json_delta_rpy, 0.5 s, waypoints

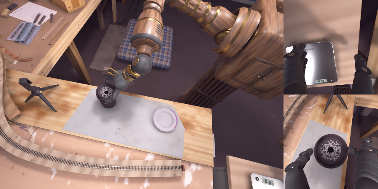R 530 -638 136, 35 -54 -77, -84 -54 -1, 96, tips 0 -59 145, 23 87 141, 0 55 146, -23 82 144. L 699 237 25, 0 0 -100, 0 -100 0, 126, tips 0 76 145, 23 -74 147, 0 -74 147, -23 -74 147. Camera 768 -404 696, -47 -12 -88, -44 89 11

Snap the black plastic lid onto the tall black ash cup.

{"right": {"position": {"x": -18.7, "y": 29.9, "z": 76.6}, "rotation": {"roll": 0.0, "pitch": -0.1, "yaw": 0.1}, "grip": 1.00, "thumb": {"thumb_x": 0.0, "thumb_y": -15.6, "thumb_z": 1.0}, "index": {"index_x": 0.0, "index_y": 13.4, "index_z": -10.3}, "middle": {"middle_x": 0.0, "middle_y": 17.8, "middle_z": 0.6}, "ring": {"ring_x": 0.0, "ring_y": 18.8, "ring_z": -13.1}}, "left": {"position": {"x": -0.8, "y": 0.4, "z": 0.1}}}
